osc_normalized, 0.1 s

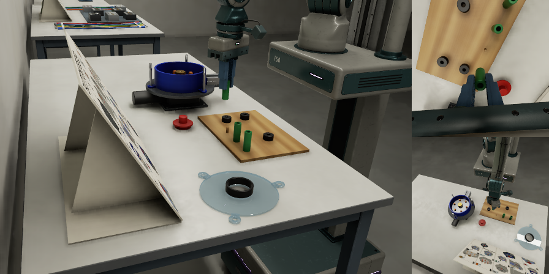R 448 120 134, 0 0 -100, 89 46 0, 16. Base. Camera 897 981 431, -38 -82 -42, -91 40 4

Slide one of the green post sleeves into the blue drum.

[-0.006, -0.105, 0.102, 0.000, 0.000, 0.000, 1.00, 0.000, 0.000, 0.000]
